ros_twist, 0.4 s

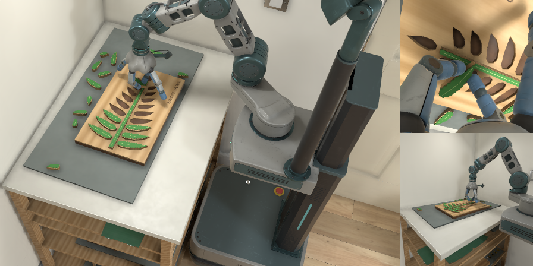R 560 -44 80, 0 4 -100, 35 93 4, 11, tips 0 -15 158, 108 0 150, 0 15 158, -107 0 151. Base. Camera 91 1109 1491, 11 -58 -81, -95 -29 8

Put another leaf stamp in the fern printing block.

twist: {linear: {x: -0.112, y: 0.206, z: -0.004}, angular: {x: -0.06, y: -0.03, z: 1.15}}
gripper: {position: 0.000}
thumb: {thumb_x: 0.000, thumb_y: 0.000, thumb_z: 0.000}
index: {index_x: 0.000, index_y: 0.000, index_z: 0.000}
middle: {middle_x: 0.000, middle_y: 0.000, middle_z: 0.000}
ring: {ring_x: 0.000, ring_y: 0.000, ring_z: 0.000}
cmd_vel: {linear: {x: 0.000, y: 0.000}, angular: {z: 0.000}}
